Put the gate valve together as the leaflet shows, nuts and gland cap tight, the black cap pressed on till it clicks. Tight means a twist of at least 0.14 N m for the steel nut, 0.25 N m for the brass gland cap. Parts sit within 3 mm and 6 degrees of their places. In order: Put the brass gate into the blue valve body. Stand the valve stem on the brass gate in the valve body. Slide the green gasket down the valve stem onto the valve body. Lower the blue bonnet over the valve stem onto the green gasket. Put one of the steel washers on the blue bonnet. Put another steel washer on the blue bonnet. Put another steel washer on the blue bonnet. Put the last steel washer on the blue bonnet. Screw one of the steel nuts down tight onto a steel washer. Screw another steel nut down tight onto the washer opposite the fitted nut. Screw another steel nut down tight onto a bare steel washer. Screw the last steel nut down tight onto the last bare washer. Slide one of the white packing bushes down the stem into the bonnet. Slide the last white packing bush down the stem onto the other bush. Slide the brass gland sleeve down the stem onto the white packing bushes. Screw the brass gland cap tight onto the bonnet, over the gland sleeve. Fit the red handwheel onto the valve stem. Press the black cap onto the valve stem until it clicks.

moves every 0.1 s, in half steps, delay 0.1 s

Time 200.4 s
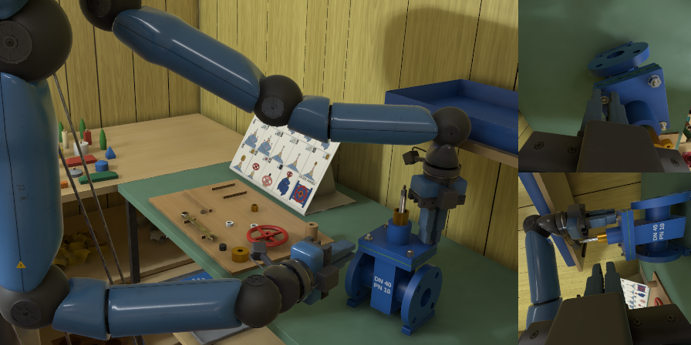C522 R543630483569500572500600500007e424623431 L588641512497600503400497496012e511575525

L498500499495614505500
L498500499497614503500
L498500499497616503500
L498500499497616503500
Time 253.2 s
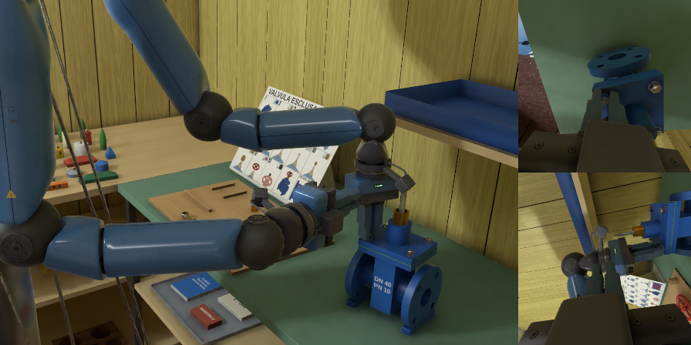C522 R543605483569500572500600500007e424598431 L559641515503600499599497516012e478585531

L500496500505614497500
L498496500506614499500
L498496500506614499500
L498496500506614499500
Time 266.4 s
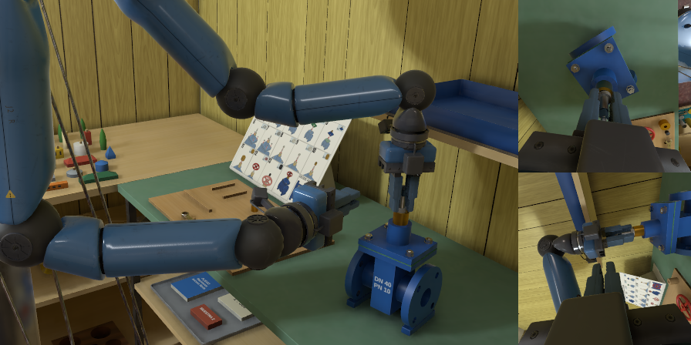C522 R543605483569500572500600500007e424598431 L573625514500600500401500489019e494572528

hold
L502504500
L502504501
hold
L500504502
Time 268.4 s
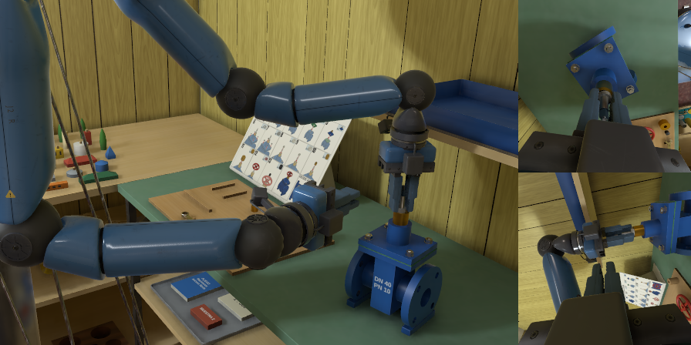C522 R543605483569500572500600500007e424598431 L572625514500600500401500489019e494573528

L504504499
L502504501
hold
L501502504
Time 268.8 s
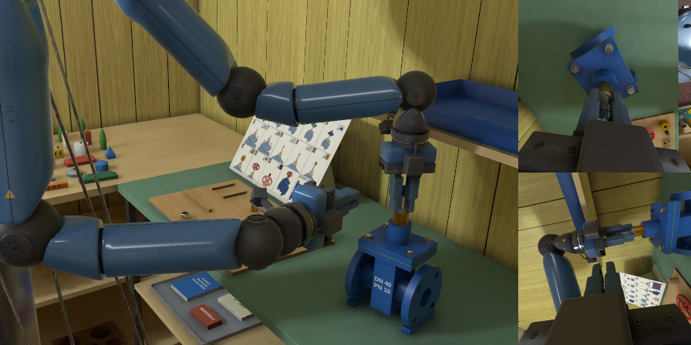C522 R543605483569500572500600500007e424598431 L573626514500600500401500489019e494572528

L499500502
L494498501
hold
L496500499
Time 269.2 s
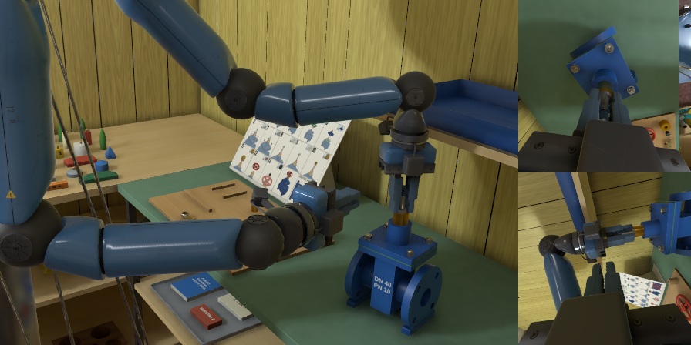C522 R543605483569500572500600500007e424598431 L573626514501600500401501489019e494573528

L498500499
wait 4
L500500500
hold
hold
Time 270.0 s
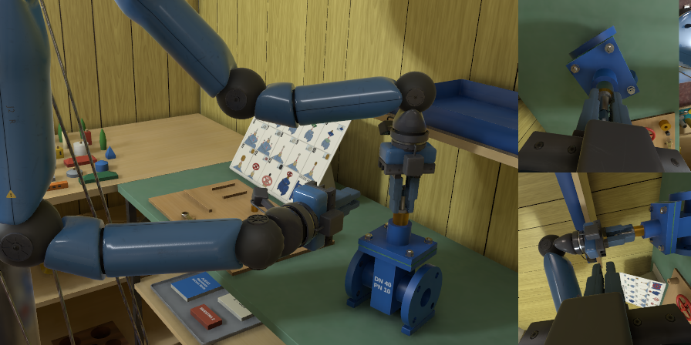C522 R543605483569500572500600500007e424598431 L573626514500600500401500489019e494572528

hold
L498500500500500500510
hold
hold
hold
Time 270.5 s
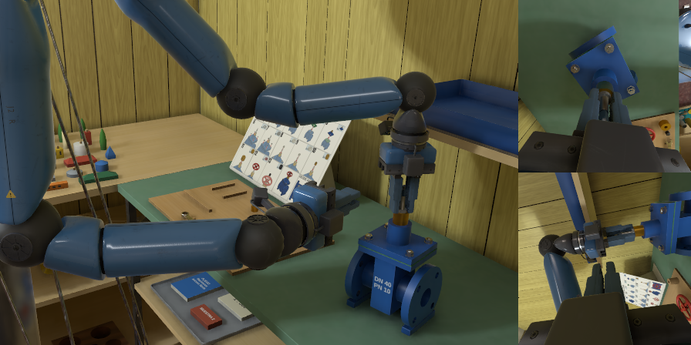C522 R543605483569500572500600500007e424598431 L573626514500600500401500489026e494573528

hold
hold
L500484500
L500456500
L492432508499500496500
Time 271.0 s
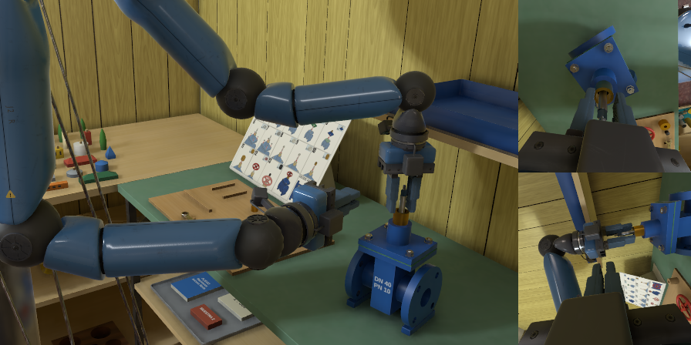C522 R543605483569500572500600500007e424598431 L572623514500600500401500489029e494572528

L476418527498498492500
L455444550499496488500
L433492570499496488500
L421536581500496494500
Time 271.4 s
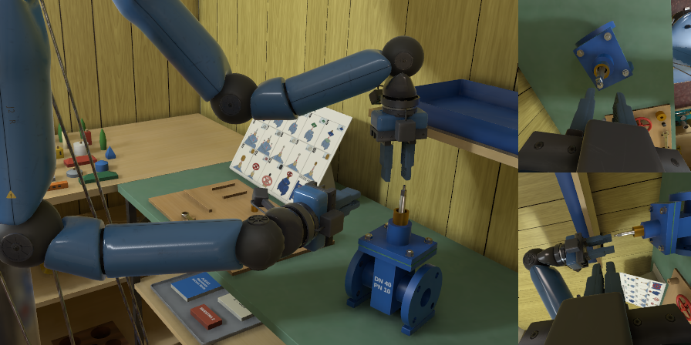C522 R543605482569500572500600500007e424598431 L568610519506600499401506488029e489577531

L420556584500494500500
L421564581501494506500
L422564577503496512500
L422564577501496514500
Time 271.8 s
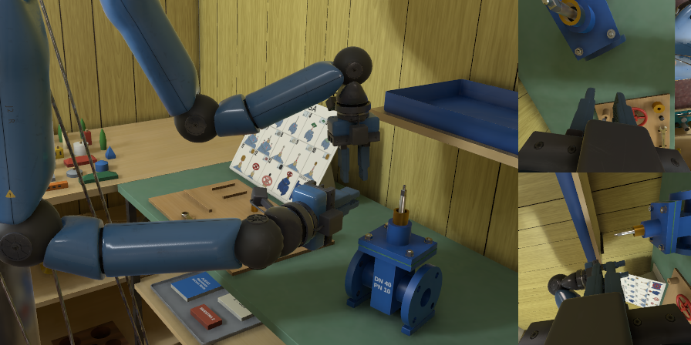C522 R543605483569500572500600500007e424598431 L548622539507600500402507484029e467591540

L422564577500494510500
L422564577500494506500
L422564577501494504500
L425562578502494501500
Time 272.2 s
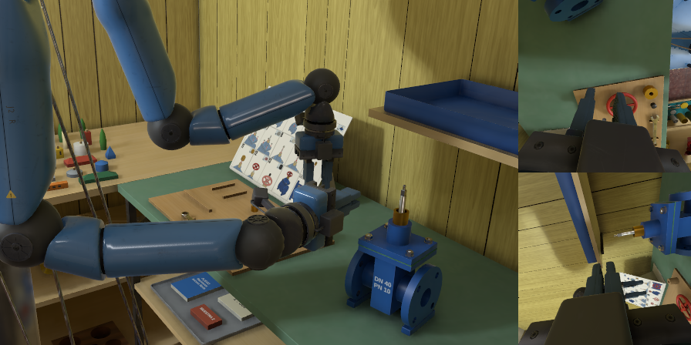C522 R543605483569500572500600500007e424598431 L533635554500600499402500480029e456595543

L424562577502494500500
L424562577500494500500
L425560578500494500500
L425560578502494500500
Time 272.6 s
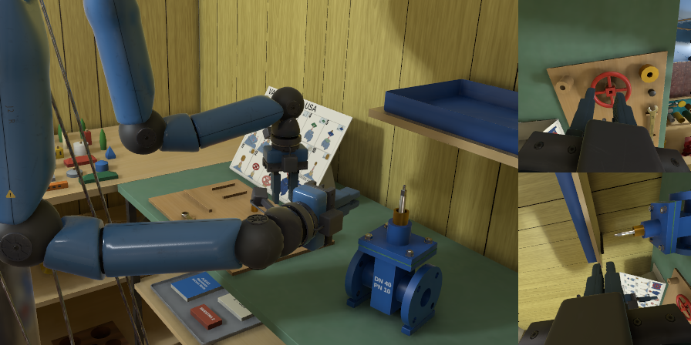C522 R543605483569500572500600500007e424598431 L514650574500600499403500475029e440598543

L423560579502494501500
L423556579502496501500
L427552578502496500500
L435546570502496500500
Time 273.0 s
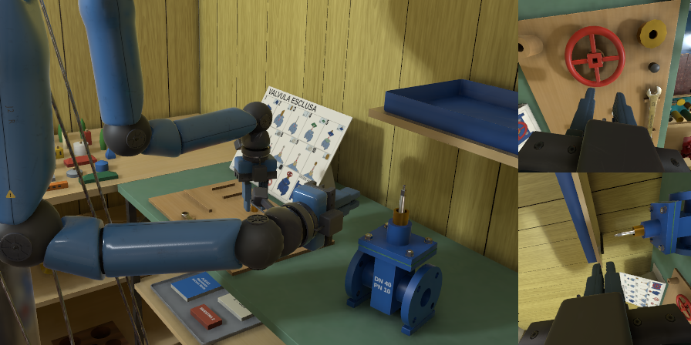C522 R543605483569500572500600500007e424598431 L500662589500600499404500472029e435598542

L444538557
L459526543502498501500
L474516529
L485508516
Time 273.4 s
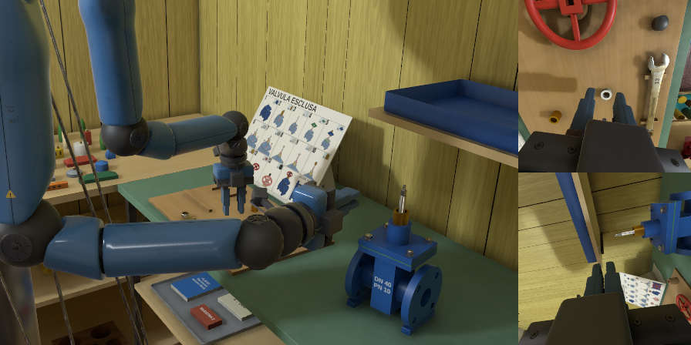C522 R543605483569500572500600500007e424598431 L486671602500600500405500470029e435598543

hold
L500500502
hold
hold
L500512502
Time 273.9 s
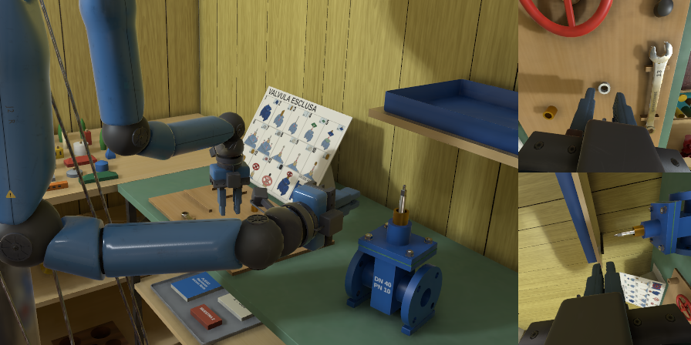C522 R543605483569500572500600500007e424598431 L485671603500600500405500470029e435598543

L500524502
L500528500
L500524500
L500520500
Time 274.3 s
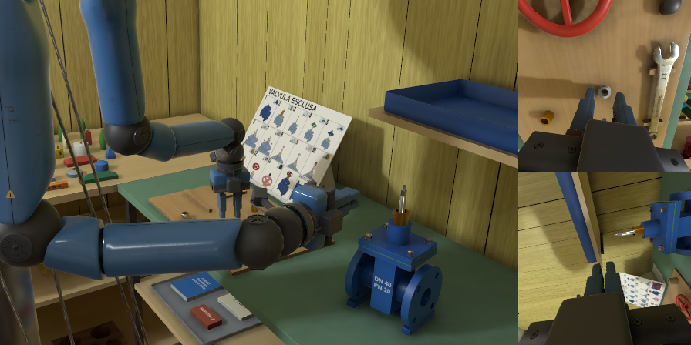C522 R543605483569500572500600500007e424598431 L485676604500600500405500470029e435598544

L500516500500500500487
L500510500
hold
hold
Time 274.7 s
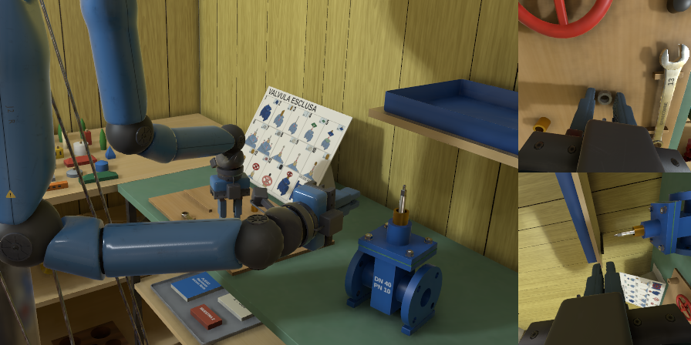C522 R543605483569500572500600500007e424598431 L485680604500600500405500470029e436598545

hold
hold
L500496500
L505474495500500500496
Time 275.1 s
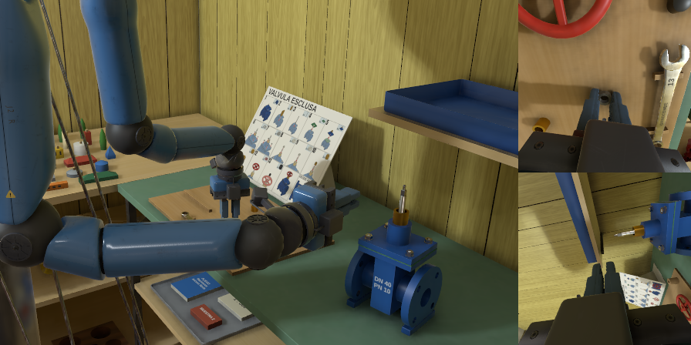C522 R543605483569500572500600500007e424598431 L485679604500600500405500470018e436598545

L513450486
L534434465
L559426440
L572428424498498500500
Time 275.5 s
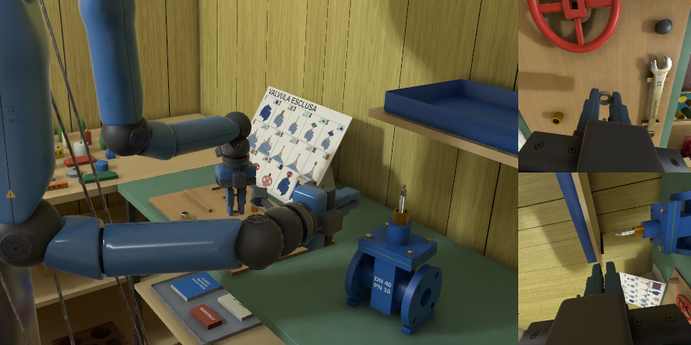C522 R543605483569500572500600500007e424598431 L491668598500600501405500470018e435598543

L578434417
L582438416498498499500
L582440416
L582440416498498499500
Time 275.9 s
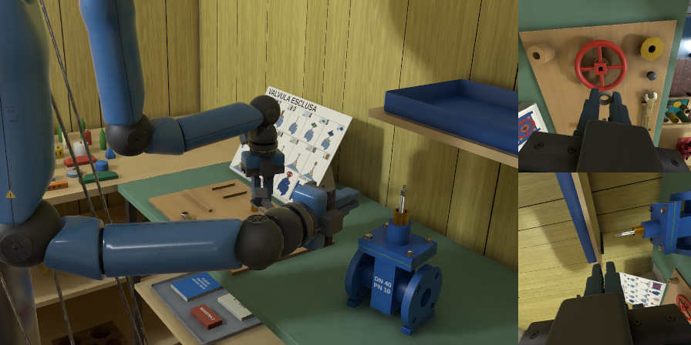C522 R543605483569500572500600500007e424598431 L508653580500600501405500468018e436598543

L582440416
L584440415498498500500
L584440415
L582440416500498500500
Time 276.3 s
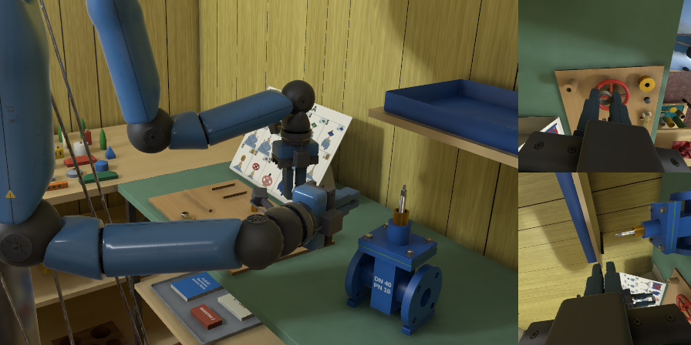C522 R543605483569500572500600500007e424598431 L528639560500600500406500467018e451596544

L584440415
L584440415497498497500
L582440416499498494500
L582438416498498492500
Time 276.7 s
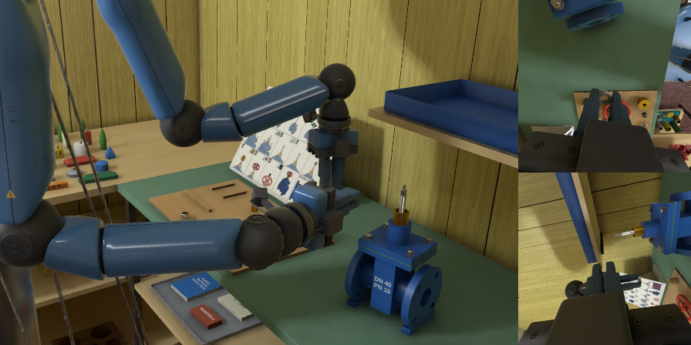C522 R543605483569500572500600500007e424598431 L546626541502600501406502466018e469590540

L582440416498498492500
L580442416497498497500
L575446420499498502500
L566456432500500506500
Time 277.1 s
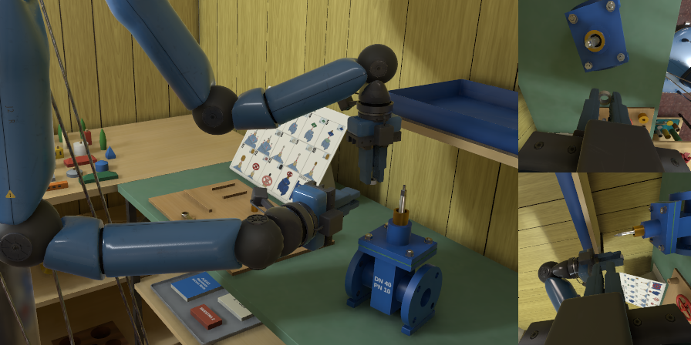C522 R543605483569500572500600500007e424598431 L564613523503600500407503464018e487579533

L552470446500500506500
L536486462
L521498476500500500500
hold
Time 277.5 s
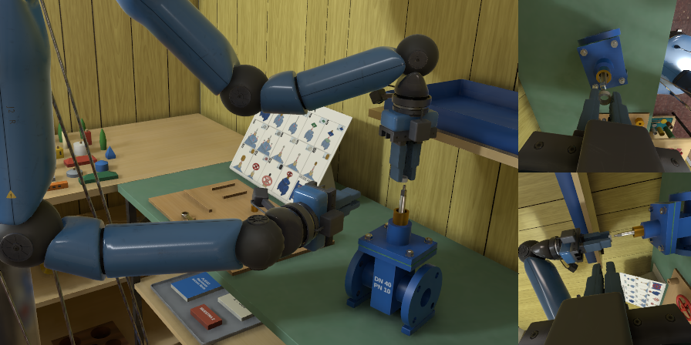C522 R543605483569500572500600500007e424598431 L573609513500600500407500464018e496570528

hold
L500500500
hold
hold
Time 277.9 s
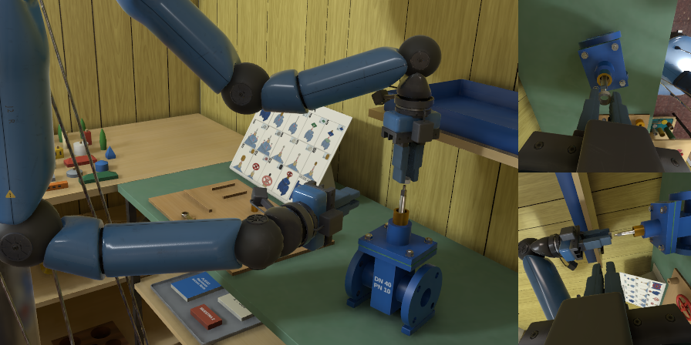C522 R543605483569500572500600500007e424598431 L573610513500600500407500464018e496570528

L500512502
L499524502
L499526502
L499522502
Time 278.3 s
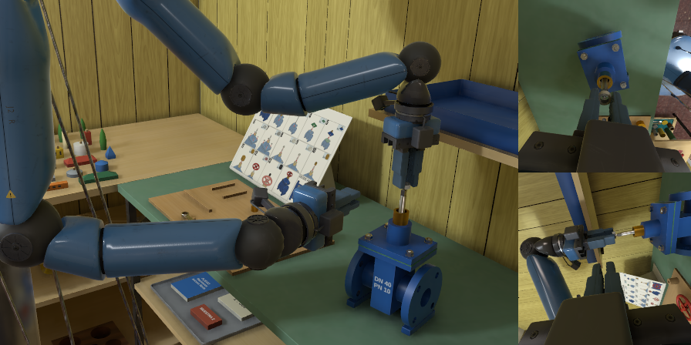C522 R543605483569500572500600500007e424598431 L573614513500600500407500464018e496571528

L498520500
L498520500
L500524500
L502528500
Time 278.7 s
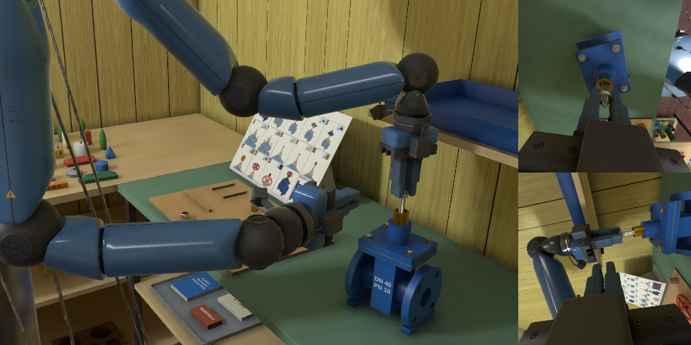C522 R543605483569500572500600500007e424598431 L573619514500600500407500464018e495572528

L500528500
L500522500
L498514500
hold
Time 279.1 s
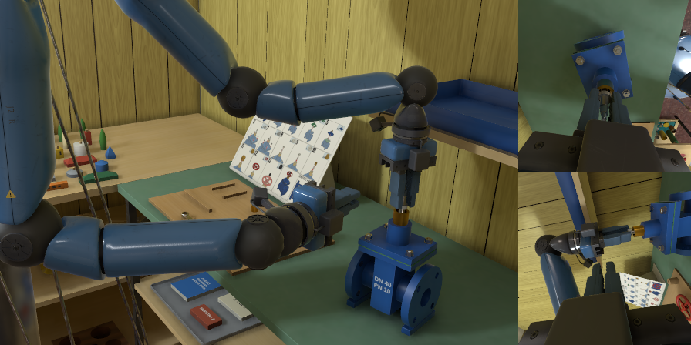C522 R543605483569500572500600500007e424598431 L573623514500600500407500464018e495572528

hold
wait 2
L500502500
L500506500
L500506500
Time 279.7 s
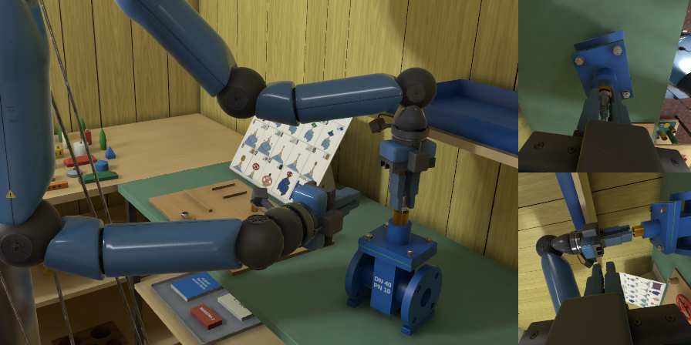C522 R543605483569500572500600500007e424598431 L573624514500600500407500464018e494572528

L500506500
hold
hold
hold
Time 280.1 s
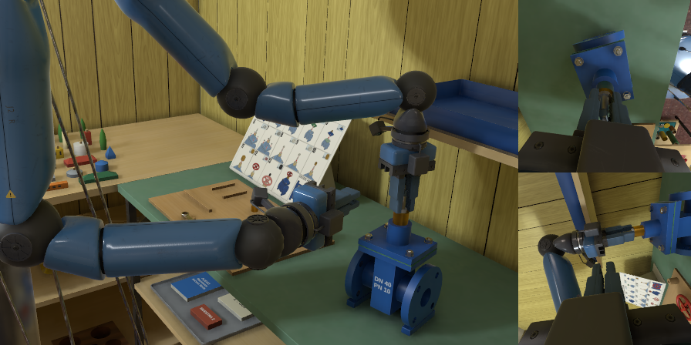C522 R543605483569500572500600500007e424598431 L573625514500600500407500464018e494572528

L498500500500500500511
hold
hold
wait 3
L500484500
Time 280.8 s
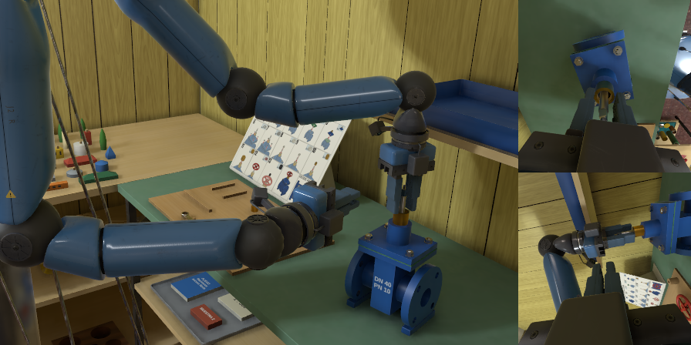C522 R543605483569500572500600500007e424598431 L573625514500600500407500464029e494572528

L500456500
L490446517
L469458549500498500500
L449488579500496502500
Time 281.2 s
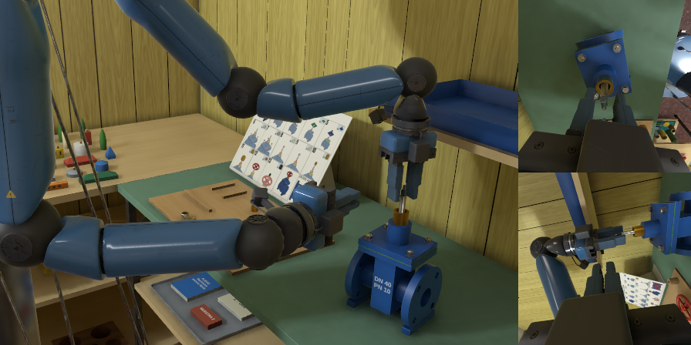C522 R543605483569500572500600500007e424598431 L572618515501600500407500464029e494573529

L441522593500496502500
L436544600500496500500
L438552600500494500500
L440552597
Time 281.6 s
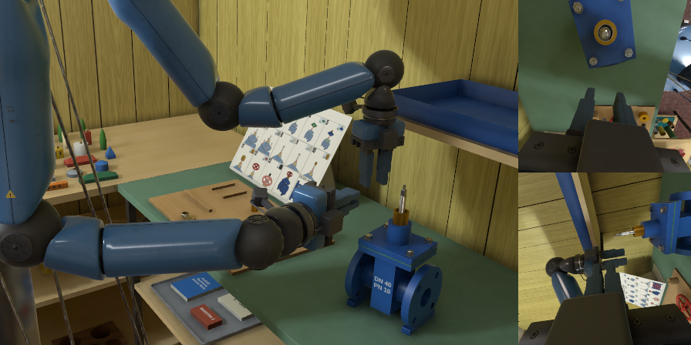C522 R543605483569500572500600500007e424598431 L560621534500600500408500461029e482583538

L439554595500496502500
L439554595502494501500
L439552595502494500500
L437552596500494500500
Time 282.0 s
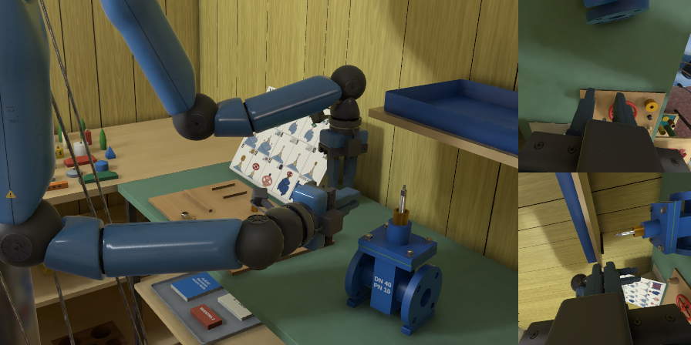C522 R543605483569500572500600500007e424598431 L545634558500600500410500457029e466591546

L440552597500494500500
L440552597502494500500
L439552595502494500500
L439552595502494501500
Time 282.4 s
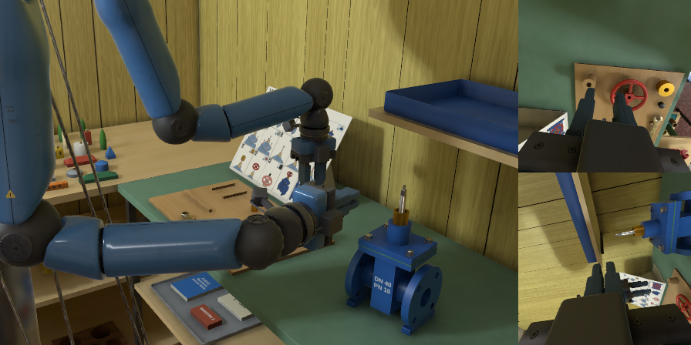C522 R543605483569500572500600500007e424598431 L531646580500600500412500453029e456594551

L441552595502494501500
L441552595500494500500
L440552597
L440548597502496500500
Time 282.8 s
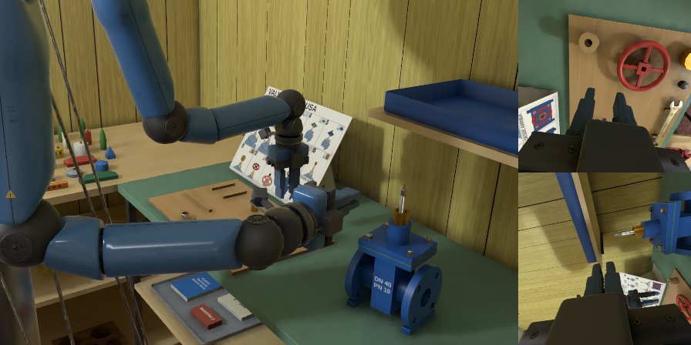C522 R543605483569500572500600500007e424598431 L520656598500600499414500450029e453594554

L441546595502494501500
L449540585
L458530570502498500500
L468520553502498500500
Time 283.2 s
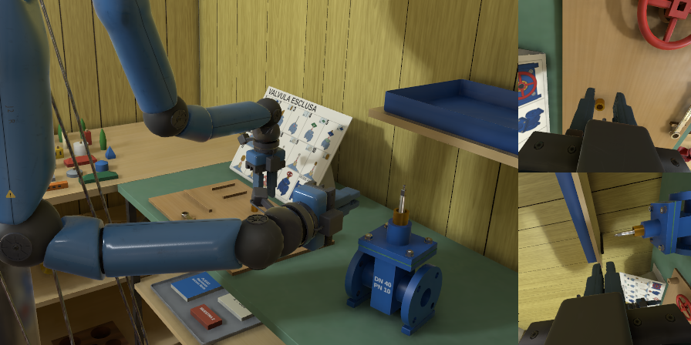C522 R543605483569500572500600500007e424598431 L506667620500600499415499447029e453592564

L480512536
L488506519
hold
hold
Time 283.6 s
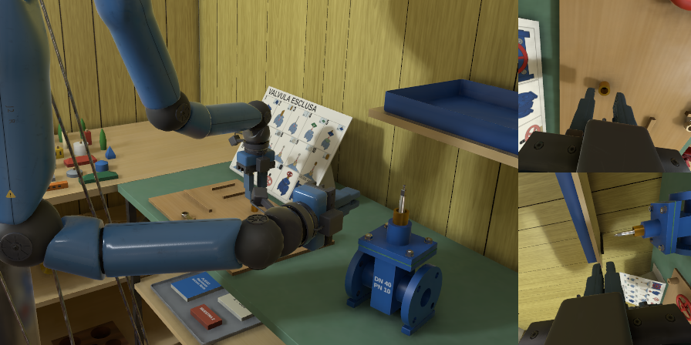C522 R543605483569500572500600500007e424598431 L502670627500600500416500446029e453591566

hold
hold
L500512500
L500524500
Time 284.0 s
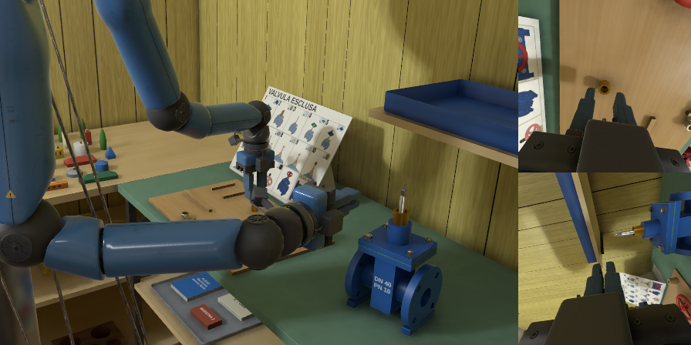C522 R543605483569500572500600500007e424598431 L502670627500600500416500446029e453591566

L500526500
L500524500
L500520500
L500516500500500500487
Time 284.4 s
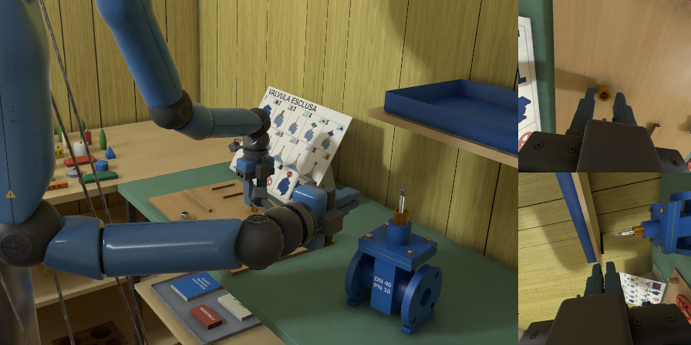C522 R543605483569500572500600500007e424598431 L502676627500600500416500446029e455591568

L500510500
hold
hold
L500498498500500500495
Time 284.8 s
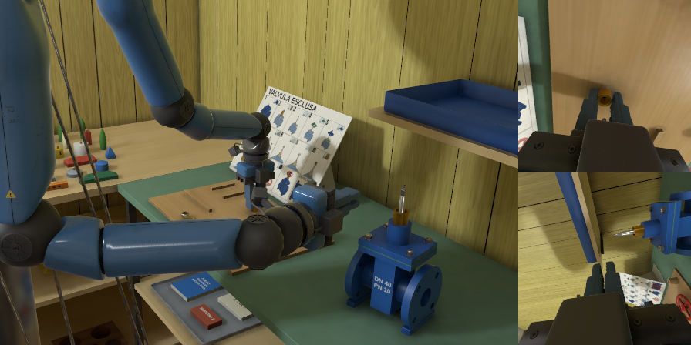C522 R543605483569500572500600500007e424598431 L502678627500600500416500446019e455590569

hold
L500496500
L503478495
L512458483
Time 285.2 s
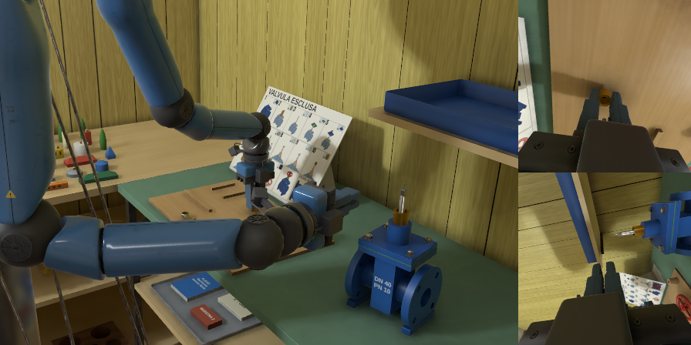C522 R543605483569500572500600500007e424598431 L502677627500600500416500446018e455590569

L533458449500498500500
L551464415
L560462401
L562456400
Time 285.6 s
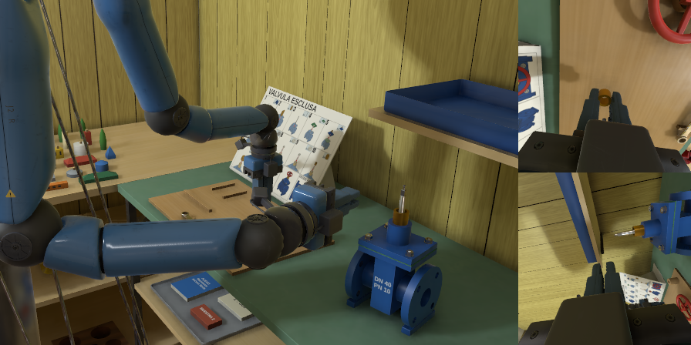C522 R543605483569500572500600500007e424598431 L508669616500600500416500445018e453593561

L562450402
L561444405498498499500
L559442405
L559440405498498500500
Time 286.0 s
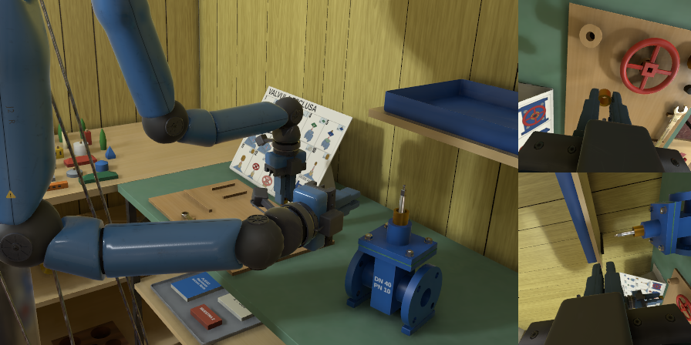C522 R543605483569500572500600500007e424598431 L523656592500600500417500445018e454594552

L559438405
L561438405500498500500
L559438407
L559436407498498500500
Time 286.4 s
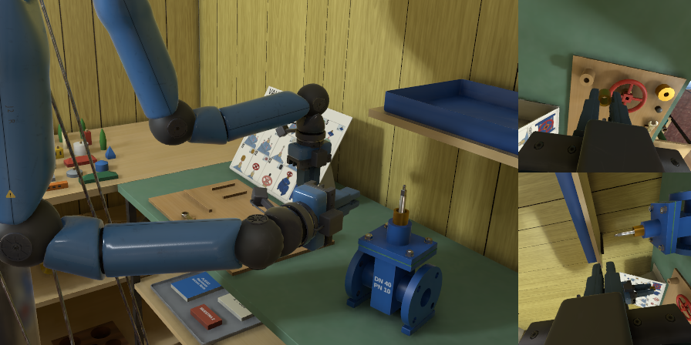C522 R543605483569500572500600500007e424598431 L535645574500600501417501444018e459594549

L559438407
L559438407498498500500
L559436407
L559436407
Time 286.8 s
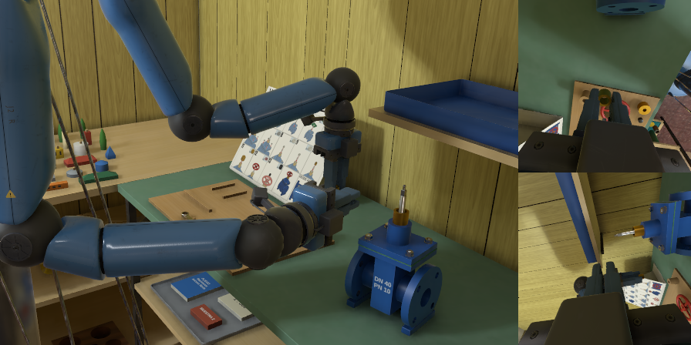C522 R543605483569500572500600500007e424598431 L548631554500600501418500443018e470590544

L557438407500498498500
L557438407
L556442410499498496500
L555446414
